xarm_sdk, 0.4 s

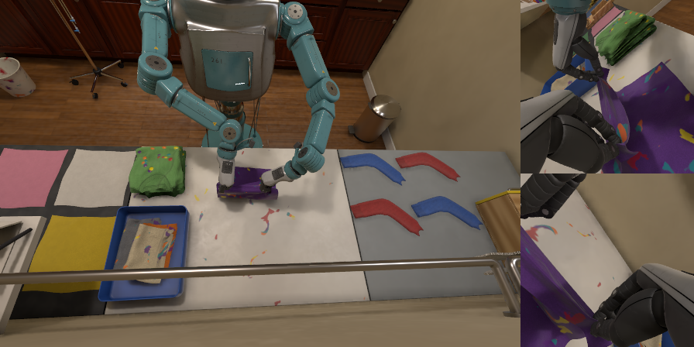R 612 -9 106, 3 -22 -97, 100 0 3, 0, tips 16 38 125, 21 51 125, 5 47 125. L 609 163 102, 0 0 -100, -23 97 0, 0, tips 15 -46 122, 22 -53 125, 2 -51 124. Base. Camera 957 47 905, -45 9 -89, 3 100 9
right.set_servo_cartesian([612.2, -8.7, 105.9, 178.1, 13.0, 89.5])
right.set_gripper_position(0)
right.move_thumb(16.1, 38.4, 124.7)
right.move_index(20.7, 51.0, 125.5)
right.move_middle(5.0, 47.0, 124.7)
left.set_servo_cartesian([609.1, 162.6, 101.7, 180.0, -0.2, -167.0])
left.set_gripper_position(0)
left.move_thumb(14.6, -45.9, 121.5)
left.move_index(22.2, -53.1, 124.8)
left.move_middle(2.3, -51.4, 124.1)
base.move(0.0, 0.0, 0.0)

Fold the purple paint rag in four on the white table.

right.set_servo_cartesian([617.3, -9.7, 103.9, 177.9, 13.0, 89.8])
right.set_gripper_position(4)
right.move_thumb(19.3, 74.7, 105.7)
right.move_index(19.0, 28.2, 113.4)
right.move_middle(5.0, 35.9, 117.9)
left.set_servo_cartesian([610.5, 162.9, 102.5, 180.0, -0.1, -167.0])
left.move_thumb(19.7, -70.9, 107.5)
left.move_index(19.0, -33.5, 114.7)
left.move_middle(4.5, -41.8, 118.9)
base.move(0.1, -0.1, 0.0)
